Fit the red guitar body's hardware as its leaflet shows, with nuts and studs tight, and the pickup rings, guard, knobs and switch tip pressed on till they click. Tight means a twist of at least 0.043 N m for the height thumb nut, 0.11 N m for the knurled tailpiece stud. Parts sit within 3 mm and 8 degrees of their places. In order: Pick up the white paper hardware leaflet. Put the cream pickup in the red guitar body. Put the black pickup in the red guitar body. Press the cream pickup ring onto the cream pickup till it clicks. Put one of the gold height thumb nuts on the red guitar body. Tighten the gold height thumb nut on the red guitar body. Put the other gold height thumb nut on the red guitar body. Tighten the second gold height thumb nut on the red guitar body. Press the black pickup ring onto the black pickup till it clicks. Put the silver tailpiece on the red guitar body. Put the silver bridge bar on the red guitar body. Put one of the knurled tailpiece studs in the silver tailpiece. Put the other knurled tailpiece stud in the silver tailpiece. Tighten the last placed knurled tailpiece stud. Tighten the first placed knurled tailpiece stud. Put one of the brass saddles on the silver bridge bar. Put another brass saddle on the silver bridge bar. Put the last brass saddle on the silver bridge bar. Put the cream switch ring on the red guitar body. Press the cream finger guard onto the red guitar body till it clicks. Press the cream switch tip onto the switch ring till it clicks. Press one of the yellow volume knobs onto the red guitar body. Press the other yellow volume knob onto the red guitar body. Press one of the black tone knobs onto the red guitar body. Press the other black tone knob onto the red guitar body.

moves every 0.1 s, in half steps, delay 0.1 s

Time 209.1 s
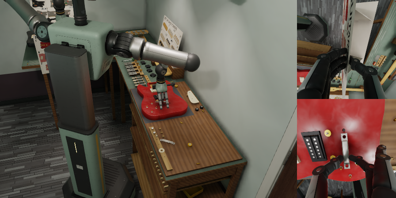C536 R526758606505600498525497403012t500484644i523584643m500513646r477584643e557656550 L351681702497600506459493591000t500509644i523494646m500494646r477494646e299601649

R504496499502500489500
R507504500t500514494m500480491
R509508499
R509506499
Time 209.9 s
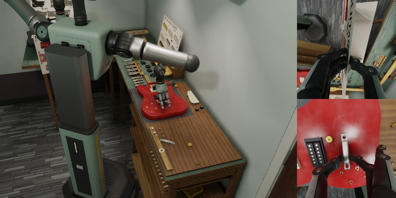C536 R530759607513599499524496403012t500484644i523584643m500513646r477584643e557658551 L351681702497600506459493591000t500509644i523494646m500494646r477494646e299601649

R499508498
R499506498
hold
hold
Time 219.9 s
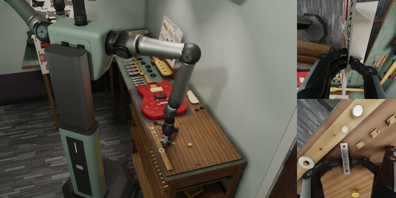C536 R534777526501600501536499593026t500477629i523600632m500520631r477602629e550630522 L351681702497600506459493591000t500509644i523494646m500494646r477494646e299601649

hold
hold
hold
R500502500
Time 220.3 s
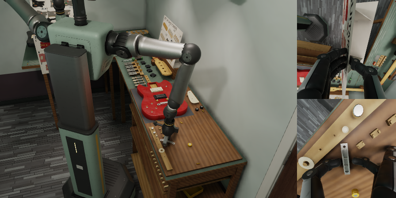C536 R534778526501600501536499593025t500478629i523600632m500520631r477602629e550631523 L351681702497600506459493591000t500509644i523494646m500494646r477494646e299601649

hold
R499500498
hold
Rt500500501
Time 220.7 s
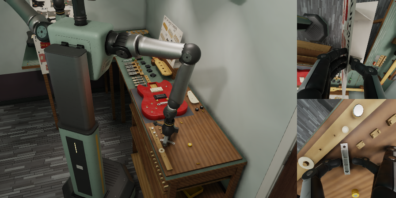C536 R534778526501600501536499593025t500478628i523600632m500520630r477602629e550631523 L351681702497600506459493591000t500509644i523494646m500494646r477494646e299601649

hold
hold
Rt500500501
R500500500t500501501i500503497m500499500
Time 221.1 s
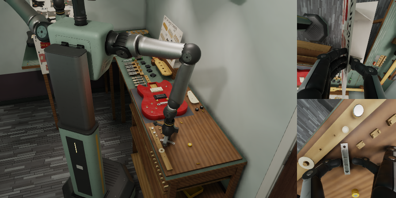C536 R534778526501600501536499593025t500478629i523600632m500520630r477602629e550631523 L351681702497600506459493591000t500509644i523494646m500494646r477494646e299601649

Rt500504500m500496500
Rt500505500m500495500
Ri500503497m500495500
Rt500504500m500495500
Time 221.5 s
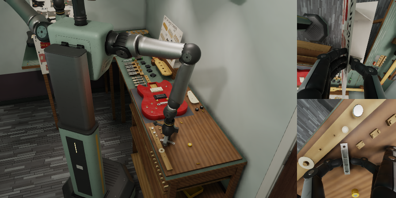C536 R534778526501600501536499593020t500480629i523599632m500518630r477602629e550631523 L351681702497600506459493591000t500509644i523494646m500494646r477494646e299601649

Rm500495500
Rt500503500m500495500
Rt500499500m500499500
Rt500501499i500503498m500497498r500499501
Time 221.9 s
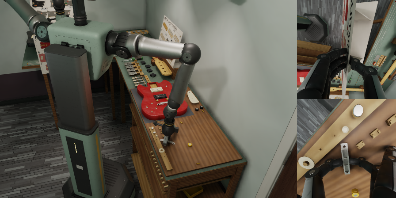C536 R534777526501600501536499593013t500483629i523599632m500513631r477602629e550631523 L351681702497600506459493591000t500509644i523494646m500494646r477494646e299601649

Rt500502498i500499501m500496497r500494505
Ri500496503
Rt500504498i500494505m500495498r500494505
Rt500503499i500494505r500494505
